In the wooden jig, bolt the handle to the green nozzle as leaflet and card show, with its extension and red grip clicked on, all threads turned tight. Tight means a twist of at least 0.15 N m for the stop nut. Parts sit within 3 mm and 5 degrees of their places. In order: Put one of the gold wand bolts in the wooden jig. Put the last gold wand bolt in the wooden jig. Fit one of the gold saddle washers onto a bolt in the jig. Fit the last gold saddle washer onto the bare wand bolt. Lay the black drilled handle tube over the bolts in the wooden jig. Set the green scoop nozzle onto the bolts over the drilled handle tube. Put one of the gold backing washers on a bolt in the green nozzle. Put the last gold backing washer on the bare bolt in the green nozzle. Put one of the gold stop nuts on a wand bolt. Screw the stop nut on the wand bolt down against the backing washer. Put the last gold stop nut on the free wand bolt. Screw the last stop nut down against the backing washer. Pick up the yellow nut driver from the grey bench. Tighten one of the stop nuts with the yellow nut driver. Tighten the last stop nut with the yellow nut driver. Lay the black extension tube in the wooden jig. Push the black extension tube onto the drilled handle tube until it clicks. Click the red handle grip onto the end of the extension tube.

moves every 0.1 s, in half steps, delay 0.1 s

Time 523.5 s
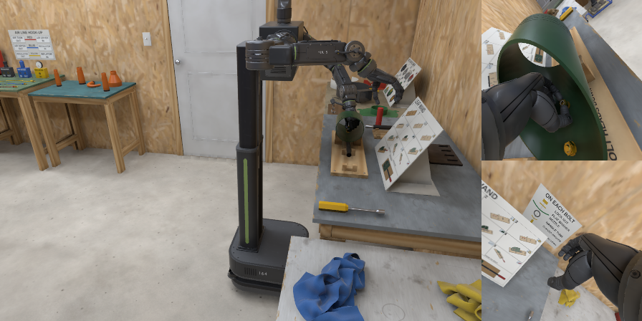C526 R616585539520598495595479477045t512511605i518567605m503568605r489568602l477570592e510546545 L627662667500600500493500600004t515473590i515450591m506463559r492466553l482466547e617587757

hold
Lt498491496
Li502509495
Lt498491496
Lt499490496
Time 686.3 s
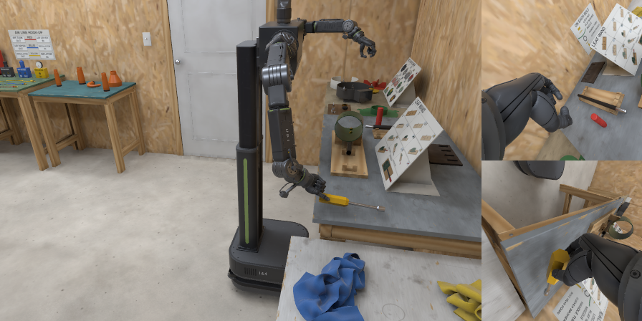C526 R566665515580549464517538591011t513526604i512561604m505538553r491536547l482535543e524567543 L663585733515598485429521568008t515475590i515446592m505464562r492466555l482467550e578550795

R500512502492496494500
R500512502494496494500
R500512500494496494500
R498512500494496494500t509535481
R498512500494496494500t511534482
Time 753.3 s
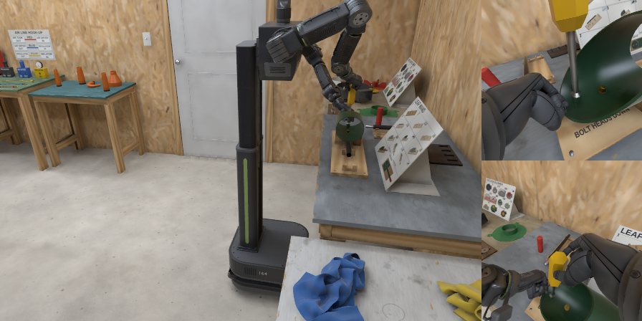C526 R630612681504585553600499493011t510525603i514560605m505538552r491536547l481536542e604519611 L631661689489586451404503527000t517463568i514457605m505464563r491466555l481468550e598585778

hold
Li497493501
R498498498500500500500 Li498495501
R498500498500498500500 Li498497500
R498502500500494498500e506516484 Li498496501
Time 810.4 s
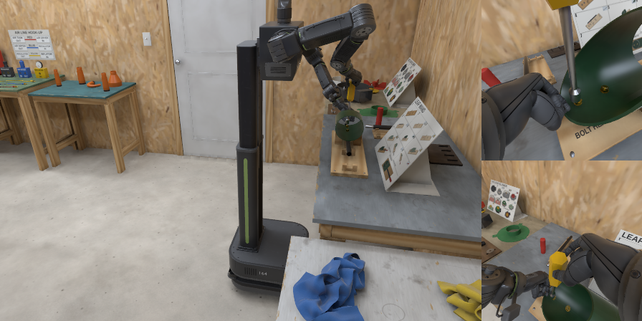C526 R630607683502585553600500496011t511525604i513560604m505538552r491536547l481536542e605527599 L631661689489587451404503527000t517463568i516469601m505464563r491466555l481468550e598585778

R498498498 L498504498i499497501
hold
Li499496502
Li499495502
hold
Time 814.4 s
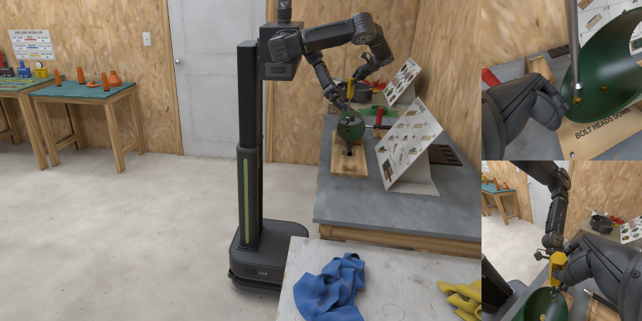C526 R630604682447585502504500600011t511525604i513560604m505538552r491536547l481536542e609535608 L632661689489587451404503527000t517463568i516467601m505464563r491466555l481468550e598585779

R498498498500468500500 Li499498501
R498498498500476500500e506534518
hold
hold
hold
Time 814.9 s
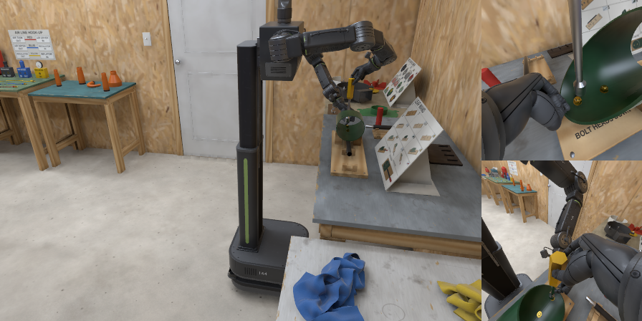C526 R630604682447585493486500599011t512525604i513560604m505538552r491536547l481536542e611542612 L632661689489587451404503527000t517463568i516468600m505464563r491466555l481468550e598585778

Li499497502
hold
hold
hold
hold
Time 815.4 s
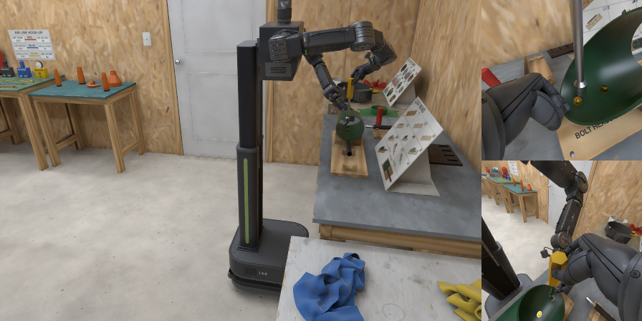C526 R630604682447585493486500599011t512525604i513560604m505538552r491536547l481536542e611543612 L632661689489587451404503527000t517463568i516469601m505464563r491466555l481468550e598585778

L500502498i499496502
Li499495502
L500500496
L500502496i499495502
L500502496i499495502
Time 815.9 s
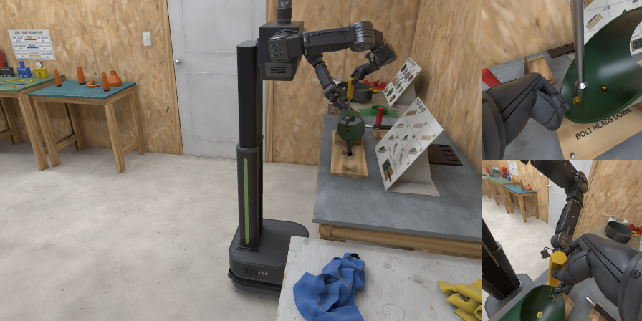C526 R630604682447585493486500599011t512525604i513560604m505538552r491536547l481536542e611543612 L632661689489587451404503527000t517463568i516468601m505464563r491466555l481468550e598585778

L500500496
L500500496
hold
Li499496502
L500502498i499497502
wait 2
Rt505537479
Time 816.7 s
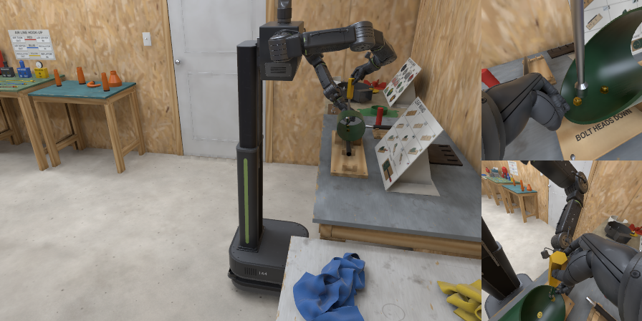C526 R630604682447585493486500599011t512525604i513560604m505538552r491536547l481536542e611543612 L632661688489587451404503527000t517463568i516468601m505464563r491466555l481468550e598585778

hold
hold
hold
L498500498
L500500496i499495502
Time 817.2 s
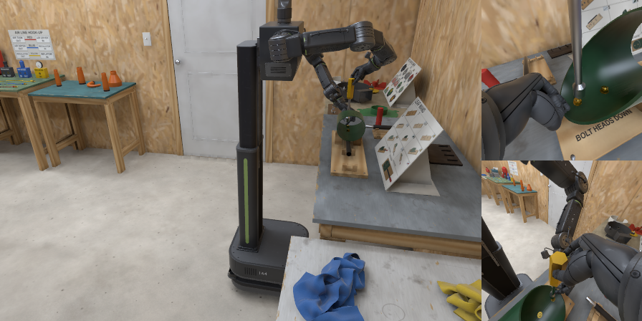C526 R630604682447585493486500599011t511525604i513560604m505538552r491536547l481536542e611543612 L632661688489587451404503527000t517463568i516468601m505464563r491466555l481468550e598585778

hold
L500502496
hold
L500500496
hold
Li499496502
L500502496
Li499497502
L500500498
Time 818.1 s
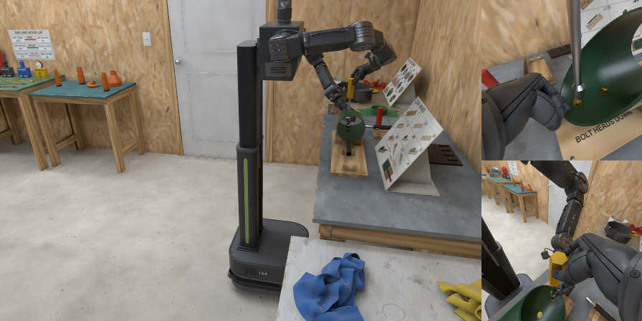C526 R630604682447585493486500599011t511525604i513560604m505538552r491536547l481536542e611543612 L633661688489587451404503527000t517463568i516468600m505464563r491466555l481468550e599585778

Li499497502
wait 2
Li499496502
hold
L498502498i499495502
hold
Li499494502
L498496500
L500484512
L501472528
L493466542504500494500i499496502
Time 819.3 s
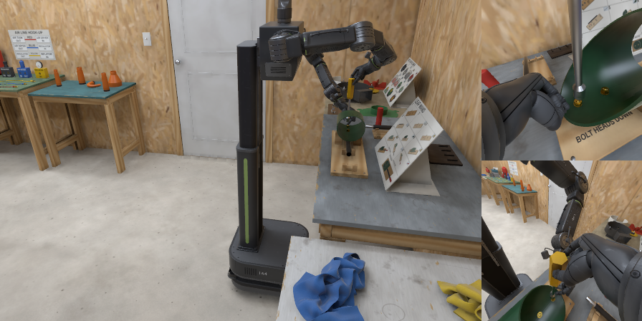C526 R630604682447585493486500599011t511525604i513560604m505538552r491536547l481536542e611543612 L633660689489587451404503527000t517463568i515464602m505464563r491466555l481468550e598584778

L477466551508498486500i499498501
L455474545511498482500i500499501
L439482536511498478500
L431498528507498480500i500500501
L433516526502500482500
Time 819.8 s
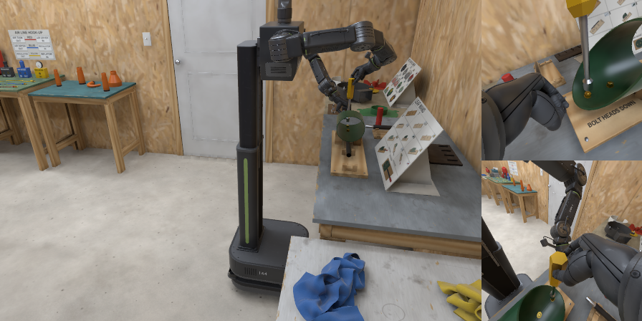C526 R630604682447585493486500599011t511525604i513560604m505538552r491536547l481536542e611543612 L628654698498590456404510526000t517463568i515460604m505464563r491466555l481468550e592578785

L439532528496502486500
L441538530492502488500
L437530528486504494500
L433518522482504497500e480496509
L452524505484504498500
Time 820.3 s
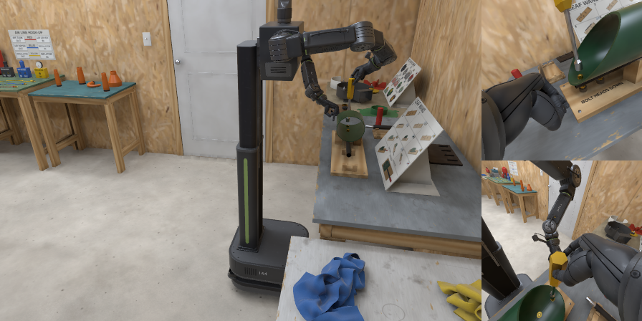C526 R630604682447585493486500599011t511525604i513560604m505538552r491536547l481536542e611543612 L615660705507588453406521526000t517463568i515461604m505464563r491466555l481468550e584579788

L476534489
L496532484
hold
hold
L498500498500500500500
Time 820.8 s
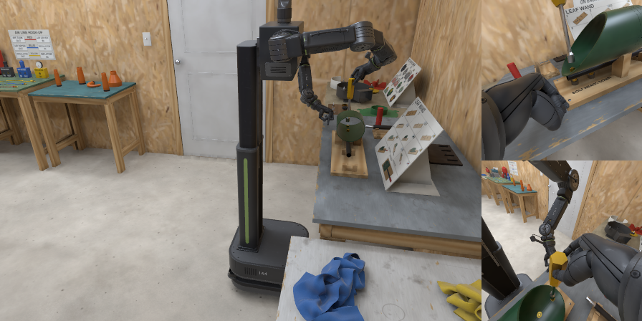C526 R630604682447585493486500599011t511525604i513560604m505538552r491536547l481536542e611543612 L610665704507585447406524526000t517463568i515461604m505464563r491466555l481468550e583583787

hold
hold
R496496490
R494492482e500502484
R491490476e497502474
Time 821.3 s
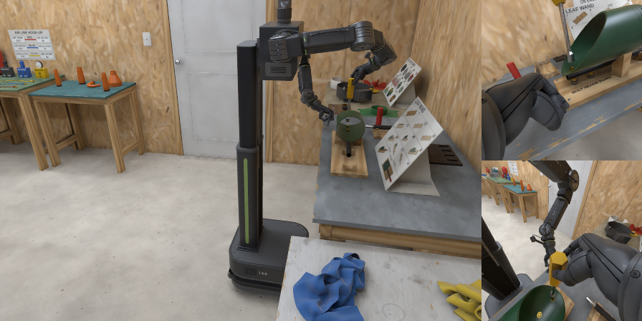C526 R630604682447585493486500599011t511525604i513560604m505538552r491536547l481536542e611543611 L610665704506585447406524526000t517463568i515461604m505464563r491466555l481468550e583583787

R491488474e497504472
R491488474
R491488474 L498494500
R493490476 L504476496500500502500
R493490476 L514456492502500506500
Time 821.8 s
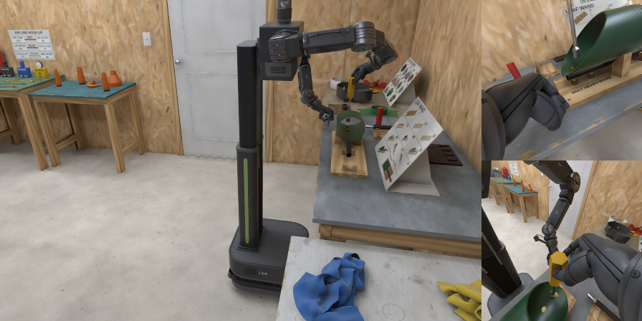C526 R629602677448585493486500599011t511525604i513560604m505538552r491536547l481536542e610542605 L610665704506585447406523526000t517463568i515461604m505464563r491466555l481468550e583583787

R493488474 L531446479502500510500
R491488474 L549448469504500516500
R491488474 L561450460504500518500
R491490474 L565452456505502520500
R493490474 L561460452503502520500
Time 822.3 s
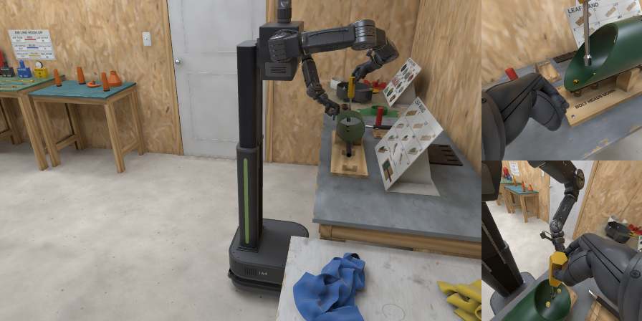C526 R628600672448585493486500599011t511525604i513560604m505538552r491536547l481536542e609540601 L617656700500586449405515526000t517463568i515461604m505464563r491466555l481468550e587578788

R493490476 L553472449502502518500
R494492484 L533498447502500514500
R496494490 L511522450
L497534460e527538467
L491532470
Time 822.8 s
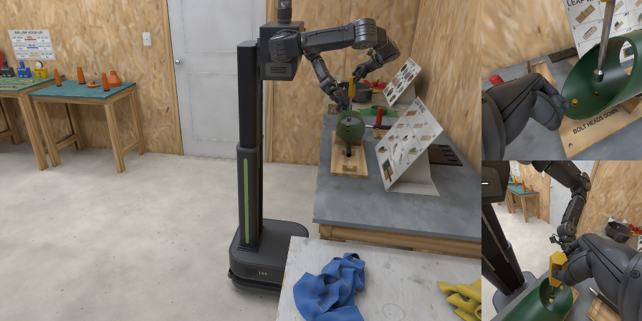C526 R627599668448585493486500599011t511525604i513560604m505538552r491536547l481536542e608539597 L627653689489586451404503527000t517463568i515461604m505464563r491466555l481468550e595580782

L494520484
L496510492
hold
L496500498
hold
